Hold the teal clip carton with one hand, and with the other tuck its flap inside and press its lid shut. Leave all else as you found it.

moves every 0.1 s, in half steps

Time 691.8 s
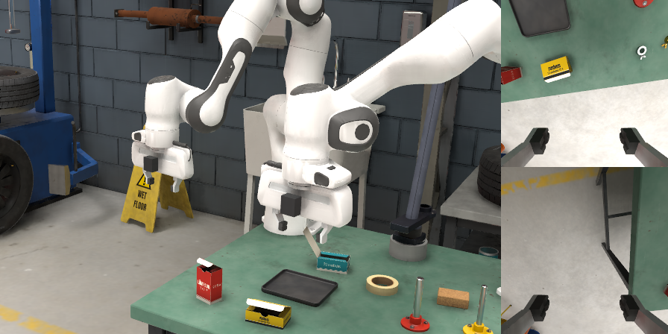C517 R449646674500600500577500436080e533521710 L531629552500600500577500436080e637533584

hold
L509512528500510500500
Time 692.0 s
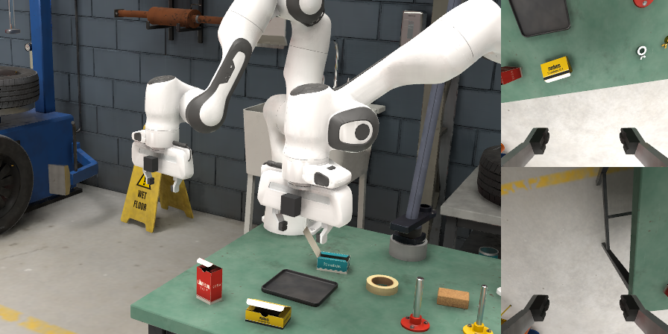C517 R449646674500600500577500436080e533521710 L531629552500600500577500436080e637533584

L525530571500526500500
L533542601500538500500
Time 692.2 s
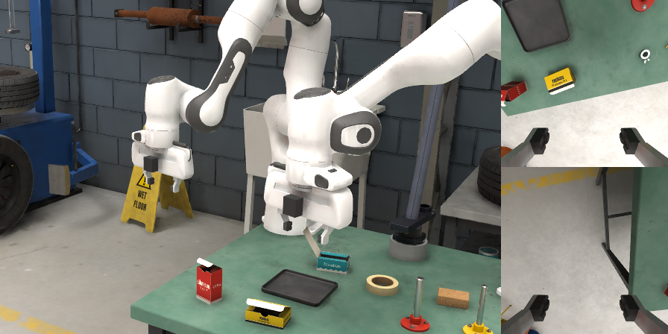C517 R449646674500600500577500436080e533521710 L534633562500600500568500427080e639531586

L536544604500540500500
L535544603500538500500
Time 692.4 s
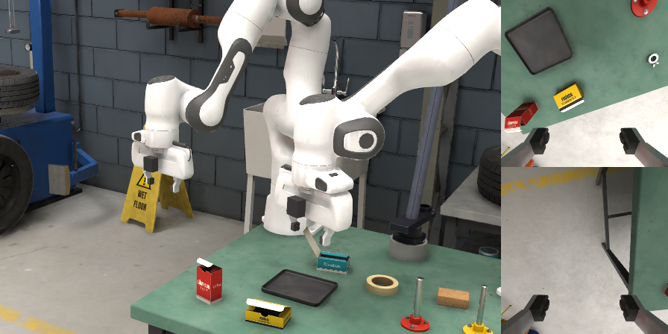C517 R449646674500600500577500436080e533521710 L538638573500600500556500417080e641530589

L536544604500538500500
L537544603500538500500
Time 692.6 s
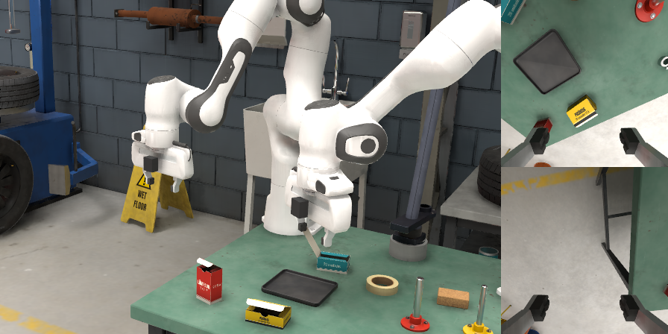C517 R449646674500600500577500436080e533521710 L542643584500600500544500410080e642529591

L535544603500540500500
L535544603500540500500
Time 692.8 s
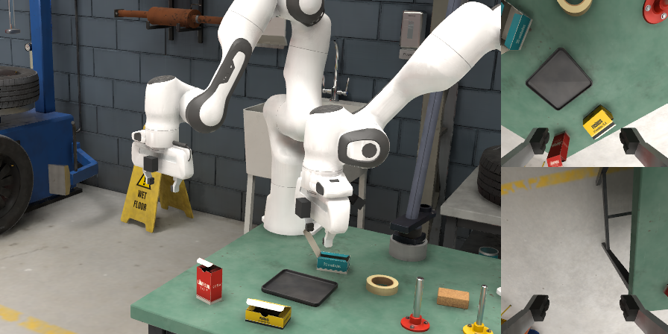C517 R449646674500600500577500436080e533521710 L546648596500600500529500404080e642529593

L536544604500538500500
L536544604500538500500
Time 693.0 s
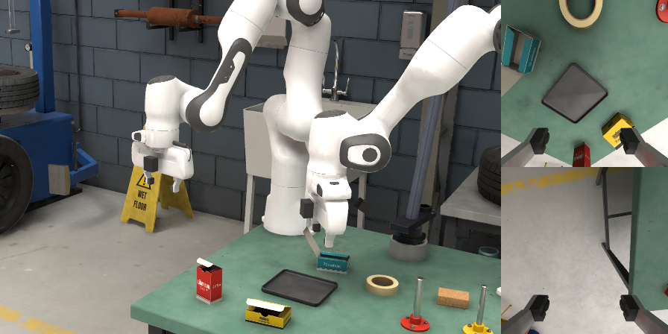C517 R449646674500600500577500436080e533521710 L550652607500600499515499401080e642529596

L535544603502538499500
L536544601502538499500
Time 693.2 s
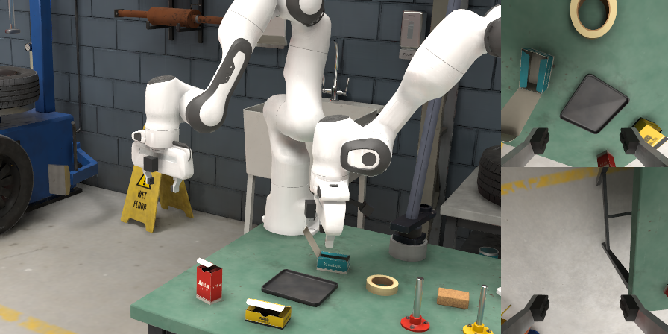C517 R449646674500600500577500436080e533521710 L553657618500600500500500400080e640530598

L536544601500538500500
L533540594500534500500
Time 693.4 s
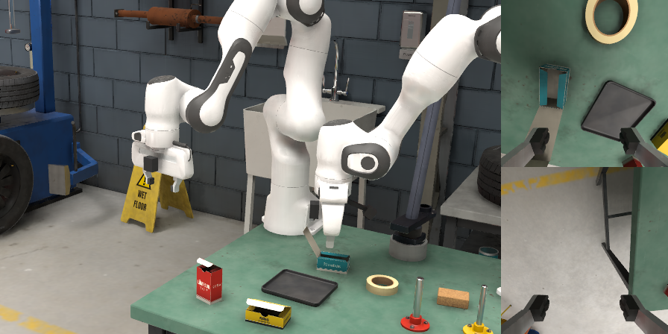C517 R449646674500600500577500436080e533521710 L558662629500600499486499401080e638531600

L527534578500530500500
L518524558501522502500
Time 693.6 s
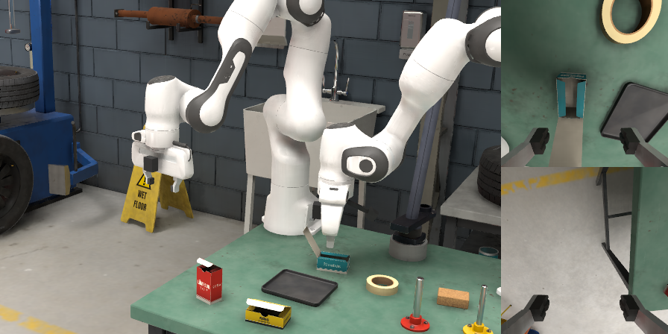C517 R449646674500600500577500436080e533521710 L560665637500600499475499403080e635533602

L513516540503514501500
L508510522502508499500
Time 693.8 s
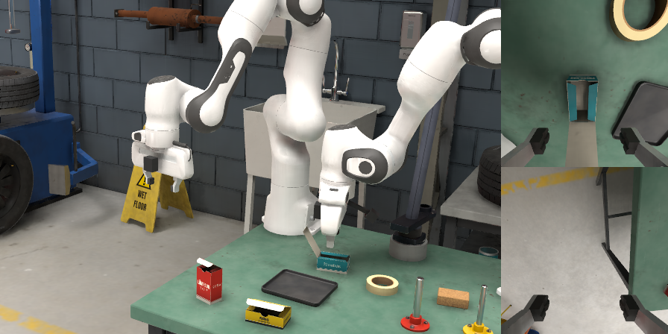C517 R449646674500600500577500436080e533521710 L561667641500600500471500404080e634534603

L504504509
hold
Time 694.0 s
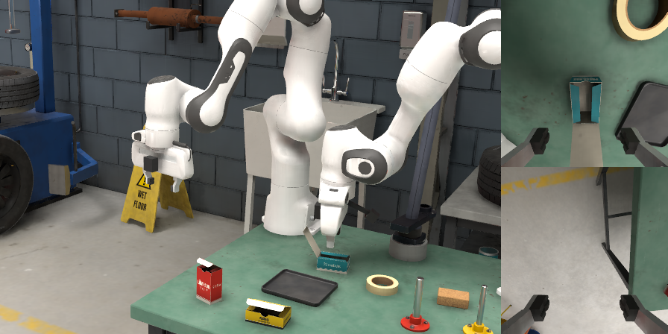C517 R449646674500600500577500436080e533521710 L562667641500600500470500404080e633534603

hold
L502504499
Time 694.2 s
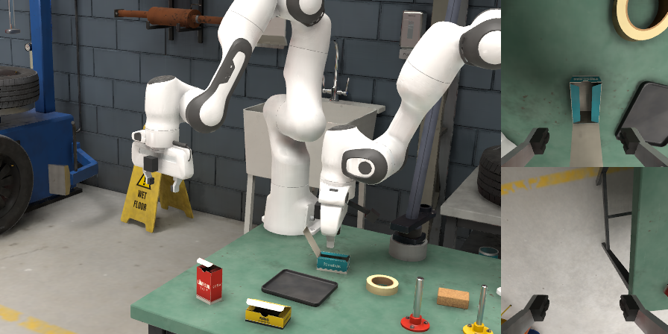C517 R449646674500600500577500436080e533521710 L562667641500600500471500404080e633534603

L514524495
L526546489500500500494
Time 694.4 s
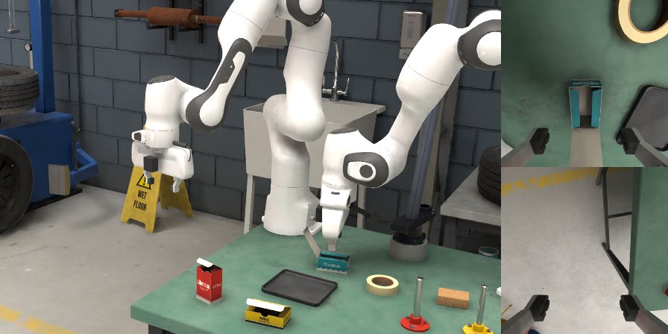C517 R449646674500600500577500436080e533521710 L564670641500600500471500404080e632534603

L525556490
L514552493501498502491
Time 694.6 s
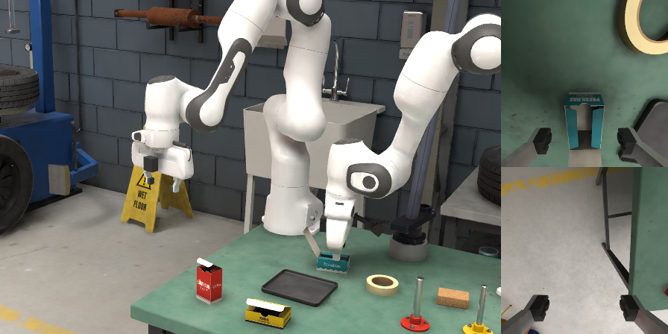C517 R449646674500600500577500436080e533521710 L566675640500600500471500404074e629537604

L506546498
L502540499
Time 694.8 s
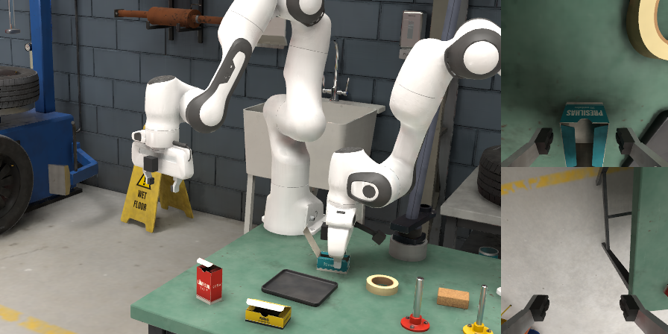C517 R449646674500600500577500436080e533521710 L566681639500600500471500404071e626539605

L501530502
L500520500
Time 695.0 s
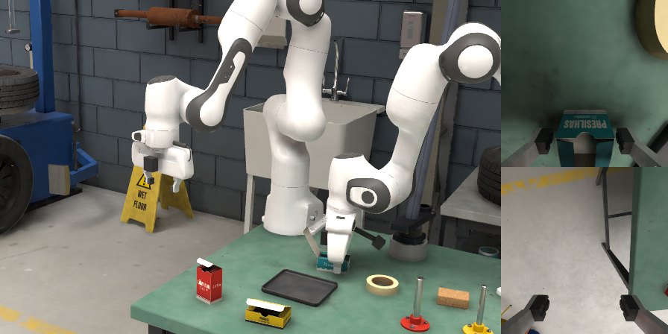C517 R449646674500600500577500436080e533521710 L567684640500600500471500404071e623541605

hold
L500502500
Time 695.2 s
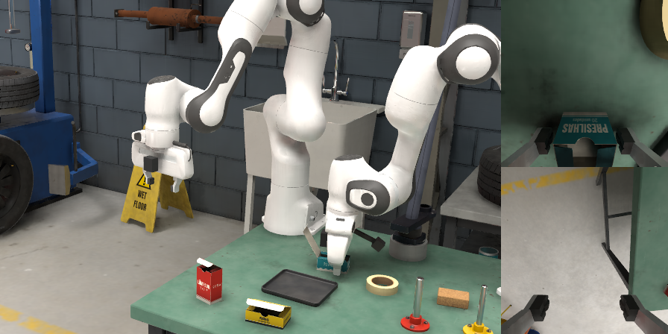C517 R449646674500600500577500436080e533521710 L566685640500600500471500404071e622542606

hold
L500500500500500500460
L500500500500500500460
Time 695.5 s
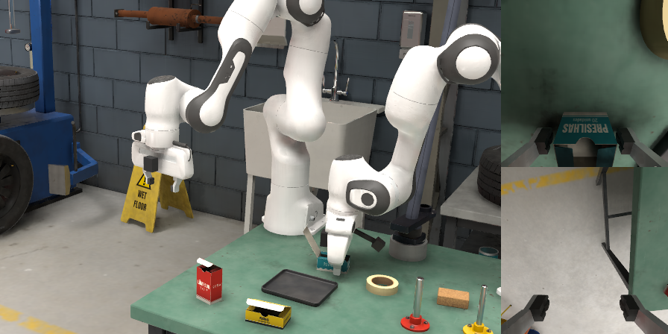C517 R449646674500600500577500436080e533521710 L566685640500600500471500404065e622542606

L500500500500500500460
L500500500500500500460
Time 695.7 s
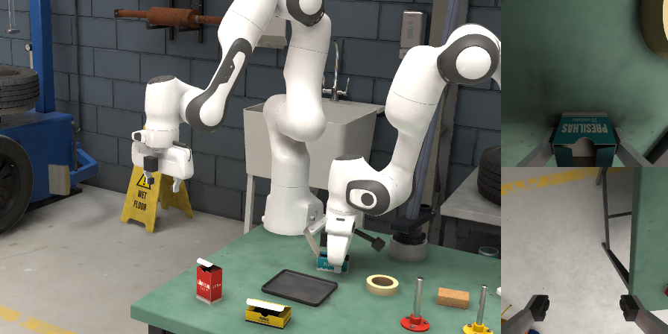C517 R449646674500600500577500436080e533521710 L566685640500600500471500404046e622542606

L500500500500500500490
L500500500500500500490
L500500500500500500490
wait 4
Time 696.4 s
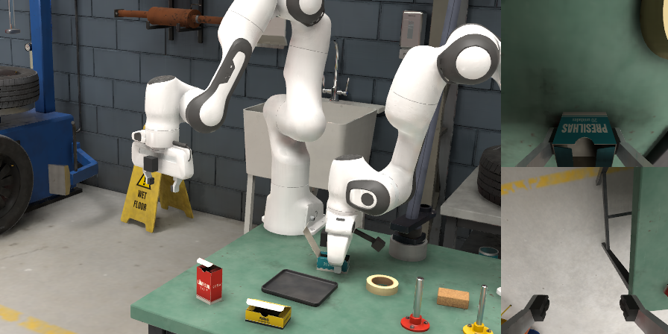C517 R449646674500600500577500436080e533521710 L566685640500600500471500404046e622542606

R533478470471488501500 L493468490499502498500
R565458443443476503500 L486436480499504498500
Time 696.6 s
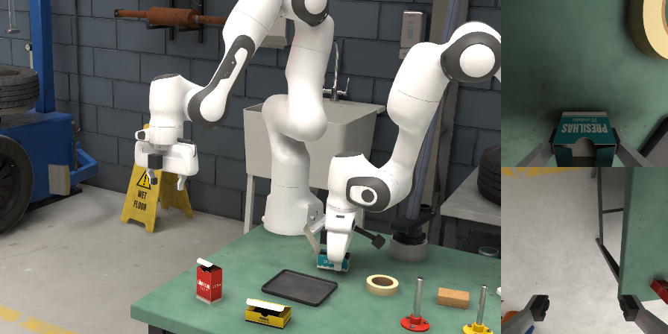C517 R453642669500599486581492442080e536521712 L565680638500600500470500405046e624541605

R577446432433472505500 L478414469498508497500
R580450433433470502496 L480414458495512493500
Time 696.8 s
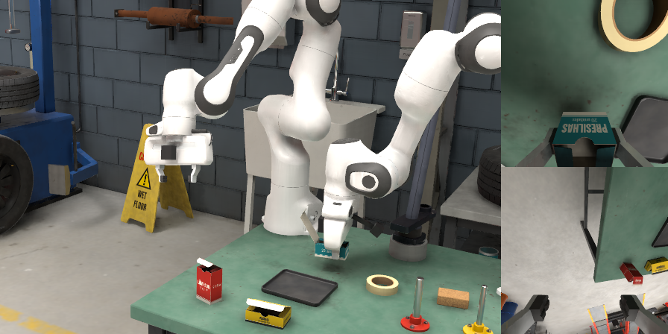C517 R462637662501592462587480455080e544522721 L563672634501600498467499406046e630536602

R580446433432470501500 L477406445494516492500
R580446433432470501496 L476402441493518490500
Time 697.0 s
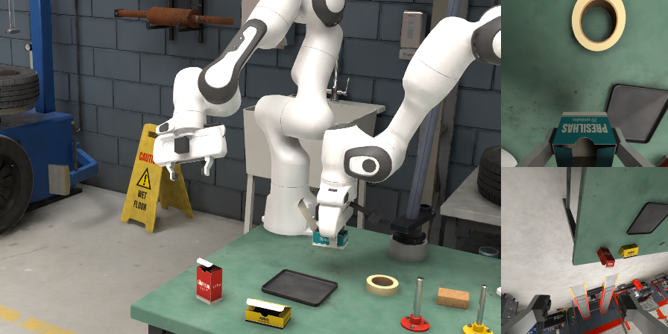C517 R470631655506580441591472471075e549525733 L561662628504600496460498408046e637532600

R580446433432470501500 L475400439495518489500
R580444433432470501500 L477400438493520490500
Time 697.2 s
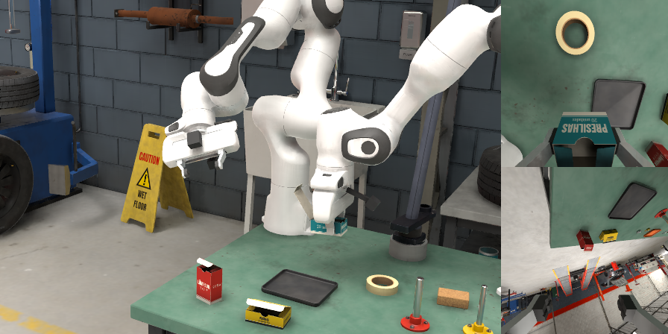C517 R479625647513563424594467489075e549529744 L559651622507600494454498411046e643528599

R583444433431470499500e479528561 L476400437493520490500
R584446435431470499497e487504509 L476400437493518490500
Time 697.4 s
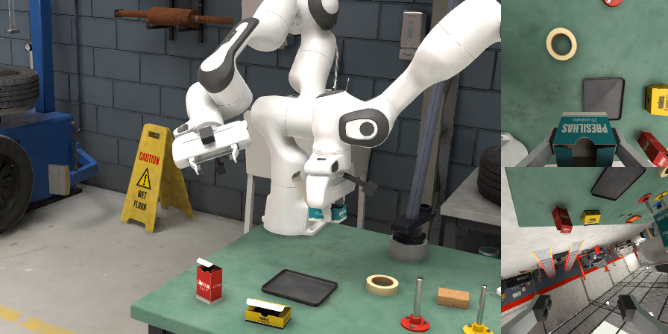C517 R488619640522543412594467508072e547532752 L556640615510599491447497416046e649526599

R580444437431470502500e475490485 L477400435493518490500
R579440438430470500500e447486480 L477400438493520490500
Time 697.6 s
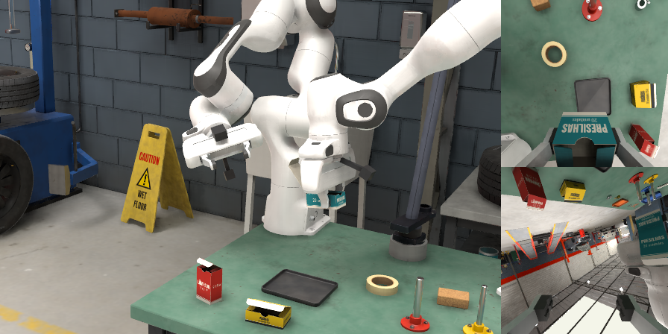C517 R495615635529526408593471522072e545531750 L554632610511599489442497419046e653525599

R580440440430470500500 L473400441493520490500
R578444441432472501500 L468402444492520491500
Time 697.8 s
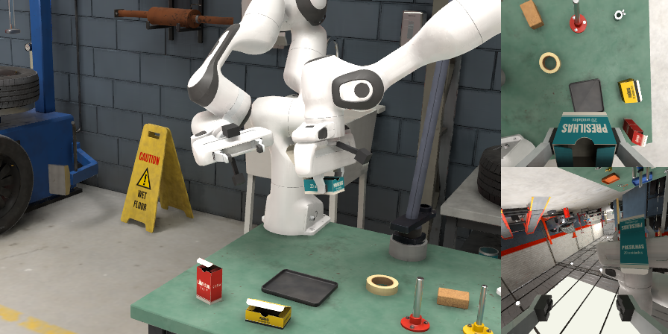C517 R505607627542497409589482542072e537529747 L551619602514598485434498425046e655524599

R574448442438474499500 L460402452490520490500
R568452441448478499497 L451402461492522488500
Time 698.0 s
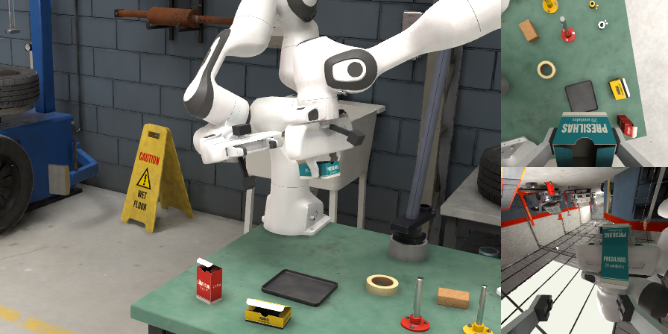C517 R513602620550479416585493553072e529526739 L546608597516597481428498431046e654524598

R561460443463484499497 L448408470492522488500
R551468447479490498500 L449416475492520491500
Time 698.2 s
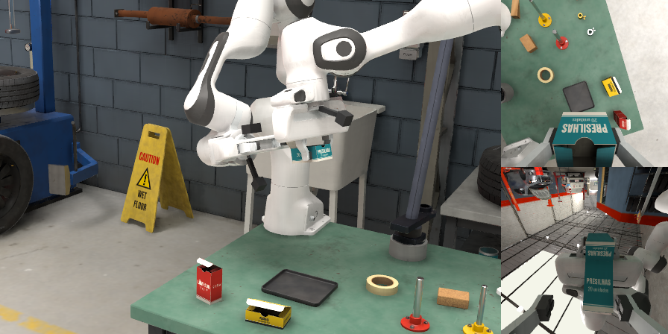C517 R519597614554470422582499557069e525524729 L541598594518596477422500437046e650526597

R535478459 L460438484493516493500
R521488474497500499500 L473460489495510496500
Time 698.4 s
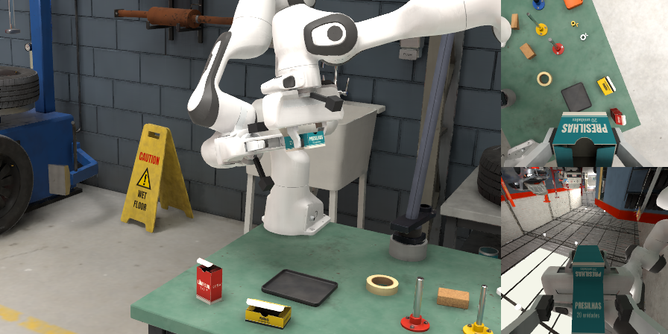C517 R522595611555468423581500558069e524523725 L537593593519595475420500440046e646527596

R511496488 L487482495
L494494499
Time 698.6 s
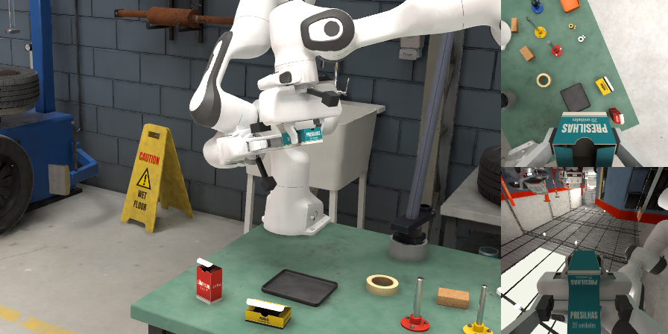C517 R524595609555468423582500558069e524523725 L536591592519595473419500442046e644528596

hold
hold
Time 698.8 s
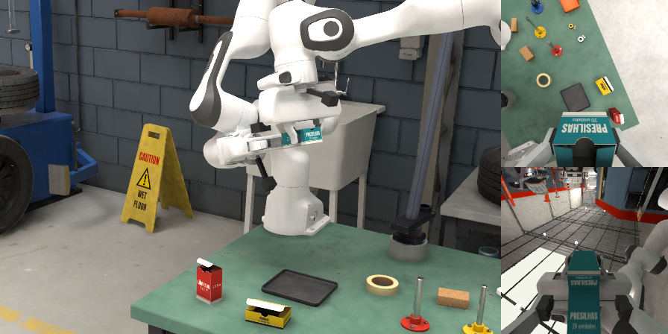C517 R524595609555468423582500558069e524523725 L536591592519594473419500442046e644528596

R512492482
R524486464500500500497
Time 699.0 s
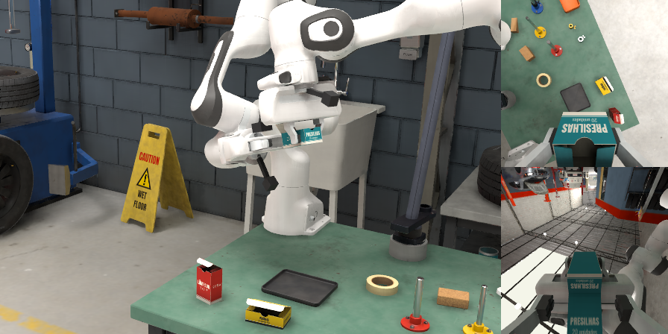C517 R525594606555468423582500558069e524523724 L536591592519594473419500442046e644528596

R530484460
R525484463
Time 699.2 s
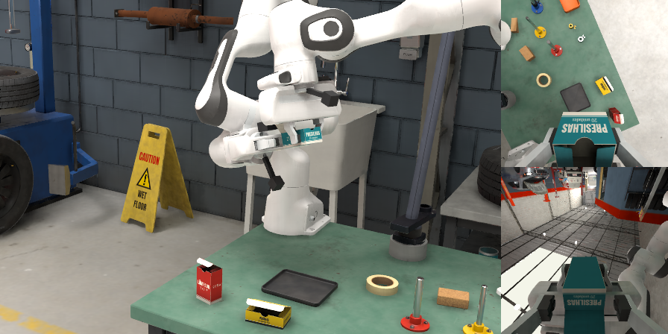C517 R528592602555468423582500558066e525523722 L536591592519594473419500442046e644528596

R519488472
R512492482
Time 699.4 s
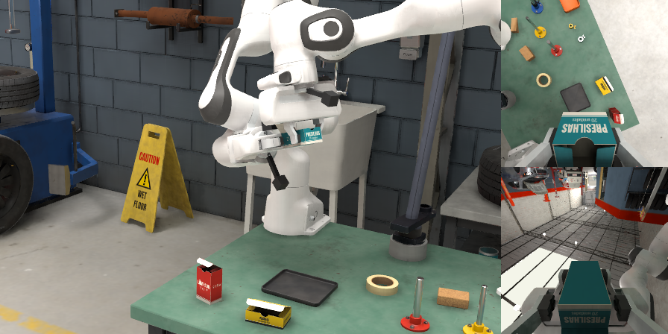C517 R530591599555468423582500558066e525523721 L536591592519595473419500442046e644528596

R507496493
hold
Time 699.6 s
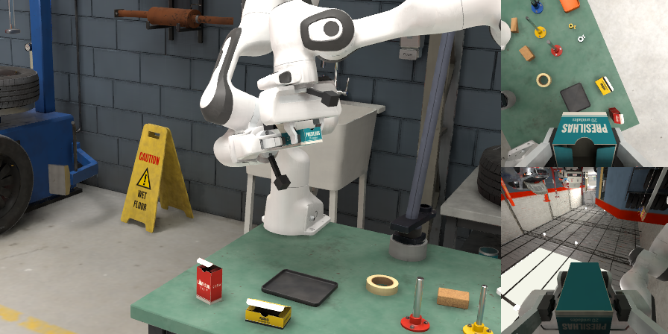C517 R531591599555468423582500558066e525523720 L536591592519595473419500442046e644528596

hold
R500500500500500500460
R500500500500500500460
R500500500500500500460
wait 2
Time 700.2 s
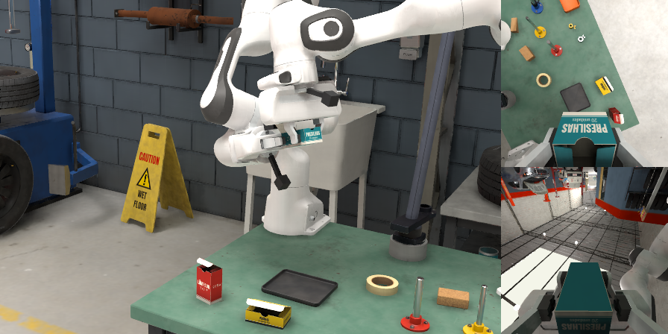C517 R531591599555468423582500558066e525523721 L536591592519595473419500442046e644528596

hold
R500500500500500500460
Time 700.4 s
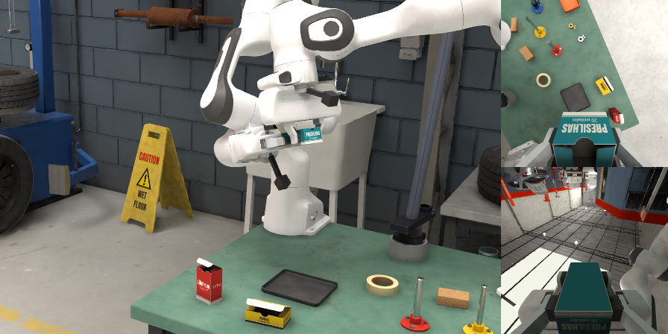C517 R531591599555468423582500558046e525523721 L536591592519595473419500442046e644528596

R500500500500500500460
R500500500500500500490
R500500500500500500490
R500500500500498500490
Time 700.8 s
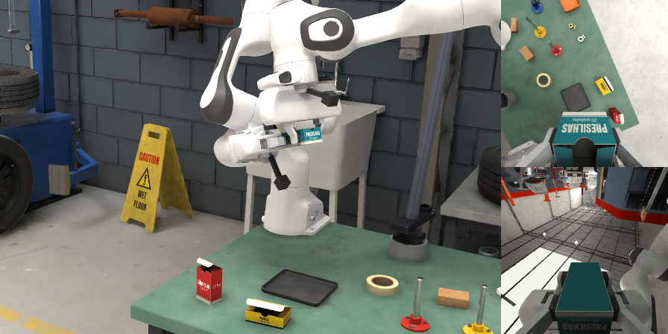C517 R531591599555468423582500558046e525523721 L536591592519595473419500442046e644528596

hold
hold
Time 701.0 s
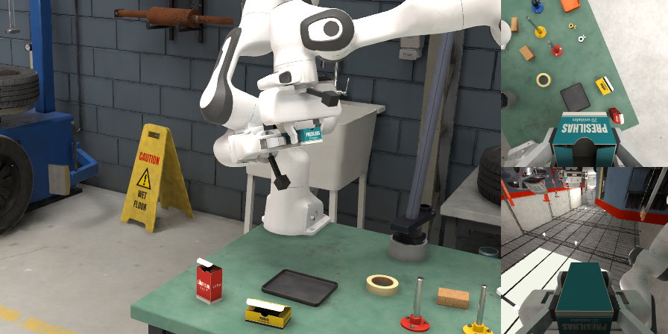C517 R531591599555468423582500558046e525522720 L536591592519595473419500442046e644528596

hold
L500500500500502500500
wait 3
L500500500500500500516
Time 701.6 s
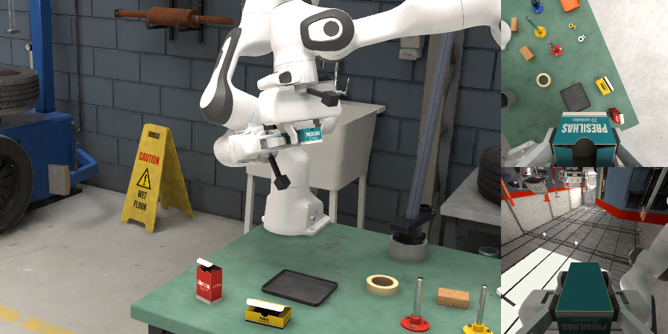C517 R531591599555468423582500558046e525522720 L536591592519595473419500442046e644528596

hold
hold
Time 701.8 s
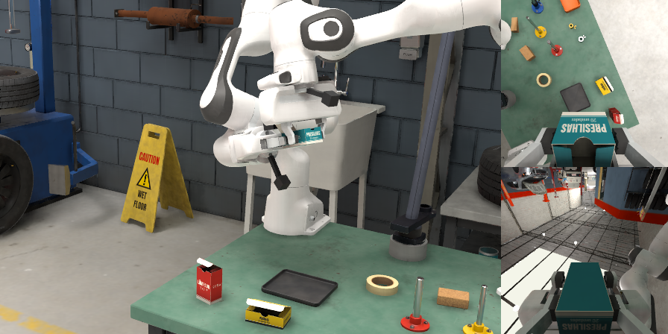C517 R531591599555468423581500558046e525522720 L536591592519595473419500441062e644528596

hold
L496482505
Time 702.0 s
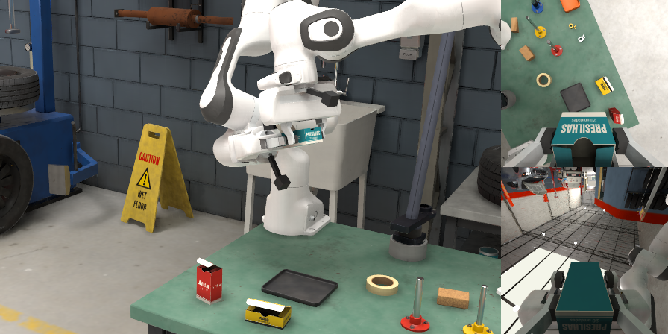C517 R531591599555468423581500558046e525522720 L536591592519594473419500442062e644528596

L489450512
L479426529500502500484
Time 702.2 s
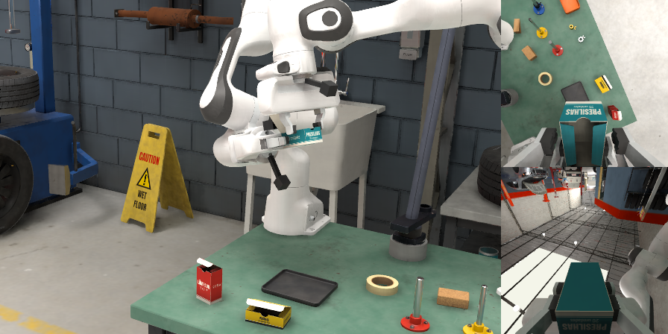C517 R531591599555468423581500558046e525522720 L534584594518595473419499442062e643528596

L465422548
L453432566499500498471
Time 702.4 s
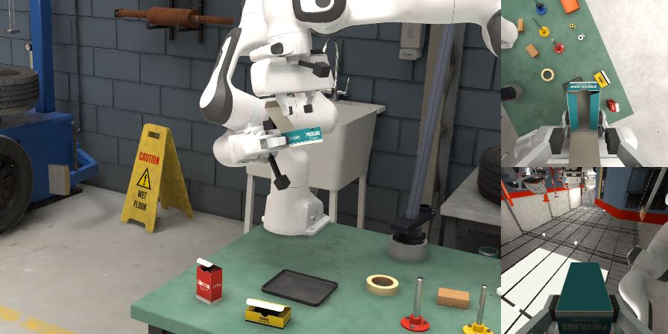C517 R531591599555468423581500558046e525522720 L530575600518595473418499442039e639530596

L444446578
L442470581499500498482
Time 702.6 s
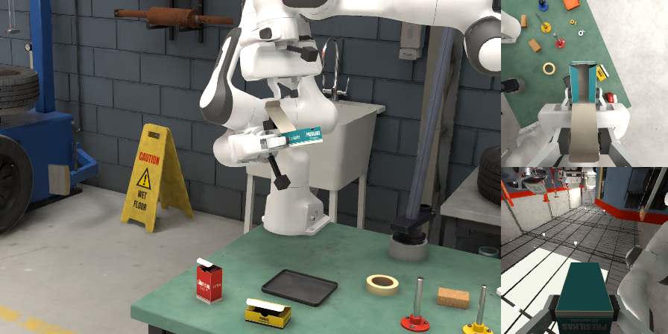C517 R531591599555468423581500558046e525522720 L523570609518595474419499442023e630536598

L443496579
L451520570
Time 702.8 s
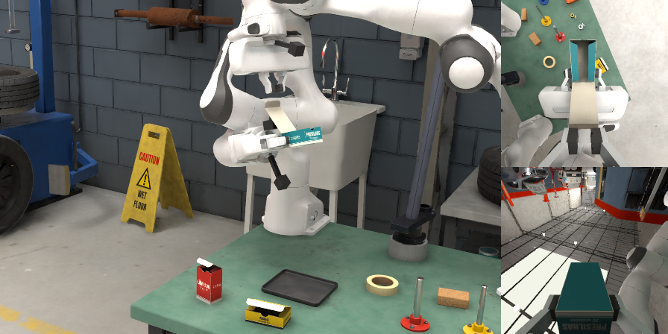C517 R531591599555468423581500558046e525522720 L517570617518595474419500442014e620544603

L464544554
L478556532499500498500
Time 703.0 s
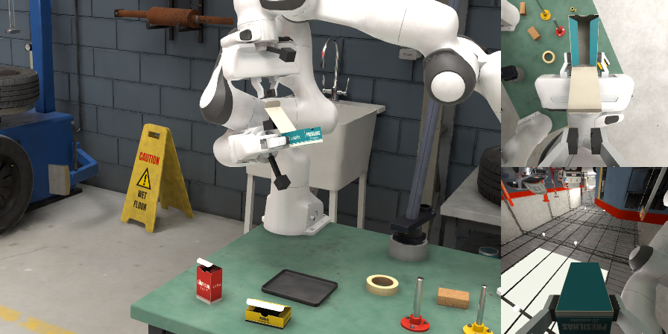C517 R531591599555468423581500558046e525522720 L514575622519595473419500442014e614551607

R500500500 L495560506
L511542485
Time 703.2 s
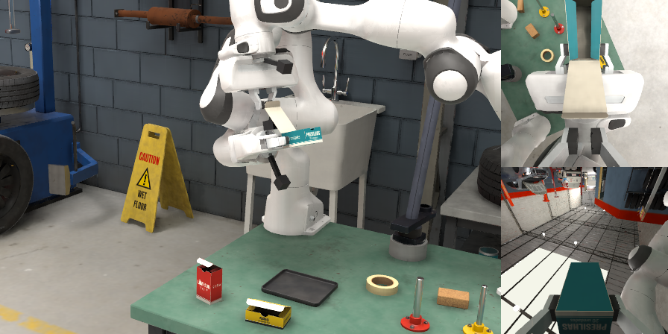C517 R531591599555468423581500558046e525522720 L514581622520594473419500442014e614551606

L523500467
L531470457503494505500
